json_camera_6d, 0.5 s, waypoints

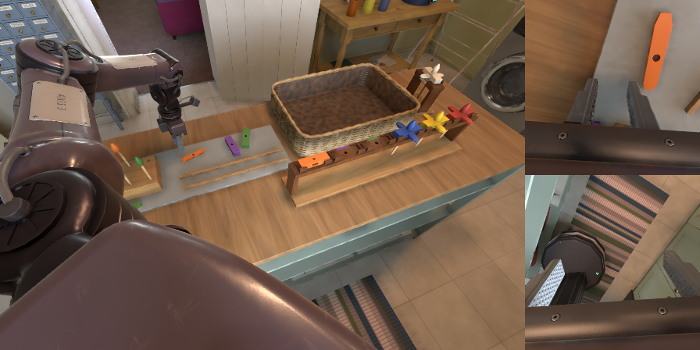R 556 162 332, 0 58 81, 80 48 -35, 110. L -303 -114 830, -10 63 77, 56 67 -48, 32. Base. Head 36 54. Camera 1541, 0 -58 -81
{"right": {"position": [0.556, 0.162, 0.332], "rotation": [0.595, -0.654, 0.468, 0.804, 0.483, -0.347], "gripper": 0.110}, "left": {"position": [-0.303, -0.114, 0.830], "rotation": [0.824, -0.383, 0.417, 0.558, 0.674, -0.484], "gripper": 0.032}, "base": [0.000, 0.000, 0.000], "head": [0.635, 0.946]}

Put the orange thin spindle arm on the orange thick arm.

{"right": {"position": [0.555, 0.162, 0.332], "rotation": [0.595, -0.654, 0.468, 0.804, 0.483, -0.346], "gripper": 0.110}, "left": {"position": [-0.228, -0.110, 0.827], "rotation": [0.801, -0.409, 0.438, 0.591, 0.659, -0.465], "gripper": 0.032}, "base": [0.000, 0.000, 0.000], "head": [0.635, 0.946]}
